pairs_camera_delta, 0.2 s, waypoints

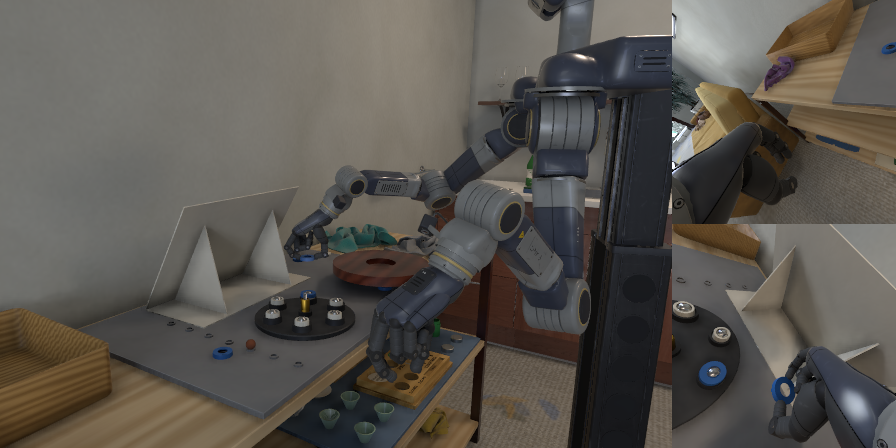R -75 96 1285, 0 98 20, -100 -1 3, 19, tips 17 22 106, 17 70 108, 6 44 66, -10 41 60, -22 40 54. L 88 189 654, 0 98 21, 93 -7 37, 25, tips 14 -26 125, 23 -67 126, 7 -67 126, -9 -40 66, -21 -39 59. Base. Camera 455, 1 -98 -20

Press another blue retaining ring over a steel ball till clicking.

R: position x=-26 y=+13 z=-56 rotation rx=-0.1 ry=-0.1 rz=+0.3 grip=-15 thumb thumb_x=+0 thumb_y=+2 thumb_z=-1 index index_x=+0 index_y=-3 index_z=-1 middle middle_x=+0 middle_y=+0 middle_z=+0 ring ring_x=+0 ring_y=+0 ring_z=+0 little little_x=+0 little_y=+0 little_z=+0 | L: position x=+0 y=+0 z=+0 rotation rx=+0.1 ry=+0.0 rz=+0.0 thumb thumb_x=+0 thumb_y=+0 thumb_z=+0 ring ring_x=+0 ring_y=+0 ring_z=+0 little little_x=+0 little_y=+0 little_z=+0 | base forward=+0 left=+0 turn_left=+0.0
